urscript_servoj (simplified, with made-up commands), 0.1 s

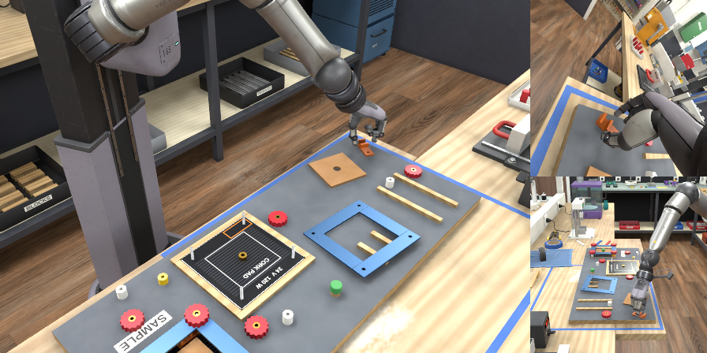R joints 126 -8 13 87 -114 10 93, 574 24 42, 0 0 -100, 80 60 0, 19, tips 13 17 104, 13 62 105, 5 36 62, -8 34 55. Torso joints 778. Camera 690 -921 660, -28 74 -61, 94 35 0
servoj([2.1946, -0.1456, 0.2206, 1.5213, -1.9933, 0.1686, 1.6183])
rq_move(193)
set_thumb([0.013, 0.017, 0.104])
set_index([0.013, 0.062, 0.105])
set_middle([0.005, 0.036, 0.062])
set_ring([-0.008, 0.034, 0.055])
set_torso([0.778])

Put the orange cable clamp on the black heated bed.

servoj([2.1624, -0.1254, 0.2386, 1.5097, -1.9892, 0.1429, 1.5861])
rq_move(211)
set_thumb([0.013, 0.020, 0.104])
set_index([0.013, 0.056, 0.105])
set_middle([0.005, 0.037, 0.063])
set_ring([-0.008, 0.034, 0.056])
